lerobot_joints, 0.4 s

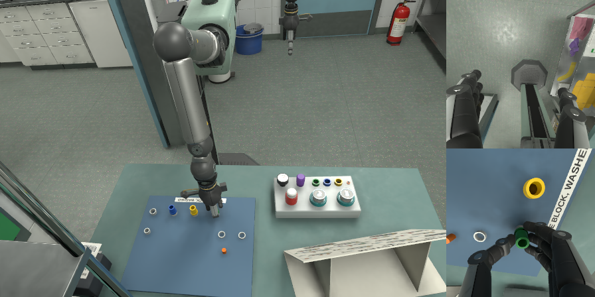R joints 6 127 -86 110 -9 18 -18, 102 -667 45, 1 1 -100, -31 95 1, 17, tips 0 -16 144, 23 13 145, 0 19 147, -23 13 145. L joints 129 39 -110 134 -73 26 -86, 380 155 236, 0 0 -100, 0 -100 0, 126, tips 0 76 145, 23 -74 147, 0 -74 147, -23 -74 147. Torso joints 771. Base. Camera 312 -1235 945, -17 68 -71, 99 12 -12
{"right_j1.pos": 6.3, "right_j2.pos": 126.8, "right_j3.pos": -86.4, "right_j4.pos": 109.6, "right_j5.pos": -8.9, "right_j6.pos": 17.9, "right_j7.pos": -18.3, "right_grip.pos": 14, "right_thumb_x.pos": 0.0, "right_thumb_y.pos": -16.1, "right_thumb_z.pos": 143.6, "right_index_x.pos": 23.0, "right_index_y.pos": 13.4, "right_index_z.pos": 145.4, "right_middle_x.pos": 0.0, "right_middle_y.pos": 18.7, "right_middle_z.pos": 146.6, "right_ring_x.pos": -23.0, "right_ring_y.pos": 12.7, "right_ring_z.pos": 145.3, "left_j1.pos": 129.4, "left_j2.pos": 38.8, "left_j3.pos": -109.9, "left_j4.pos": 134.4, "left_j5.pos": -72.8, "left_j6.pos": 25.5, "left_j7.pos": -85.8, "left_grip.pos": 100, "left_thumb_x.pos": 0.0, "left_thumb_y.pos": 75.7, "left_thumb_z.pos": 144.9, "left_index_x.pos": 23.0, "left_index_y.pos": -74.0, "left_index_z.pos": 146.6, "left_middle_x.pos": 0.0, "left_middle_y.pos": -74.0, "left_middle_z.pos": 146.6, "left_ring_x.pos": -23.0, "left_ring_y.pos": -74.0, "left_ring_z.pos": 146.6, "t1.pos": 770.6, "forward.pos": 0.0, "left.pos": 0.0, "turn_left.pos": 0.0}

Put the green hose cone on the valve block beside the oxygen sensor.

{"right_j1.pos": 6.3, "right_j2.pos": 128.6, "right_j3.pos": -86.1, "right_j4.pos": 110.4, "right_j5.pos": -9.1, "right_j6.pos": 18.8, "right_j7.pos": -18.2, "right_grip.pos": 2, "right_thumb_x.pos": 0.0, "right_thumb_y.pos": -11.6, "right_thumb_z.pos": 141.8, "right_index_x.pos": 23.0, "right_index_y.pos": 12.6, "right_index_z.pos": 145.4, "right_middle_x.pos": 0.0, "right_middle_y.pos": 11.2, "right_middle_z.pos": 144.7, "right_ring_x.pos": -23.0, "right_ring_y.pos": 11.7, "right_ring_z.pos": 145.3, "left_j1.pos": 129.4, "left_j2.pos": 38.9, "left_j3.pos": -109.9, "left_j4.pos": 134.4, "left_j5.pos": -72.8, "left_j6.pos": 25.5, "left_j7.pos": -85.8, "left_grip.pos": 100, "left_thumb_x.pos": 0.0, "left_thumb_y.pos": 75.7, "left_thumb_z.pos": 144.9, "left_index_x.pos": 23.0, "left_index_y.pos": -74.0, "left_index_z.pos": 146.6, "left_middle_x.pos": 0.0, "left_middle_y.pos": -74.0, "left_middle_z.pos": 146.6, "left_ring_x.pos": -23.0, "left_ring_y.pos": -74.0, "left_ring_z.pos": 146.5, "t1.pos": 770.6, "forward.pos": 0.0, "left.pos": -0.1, "turn_left.pos": 0.0}
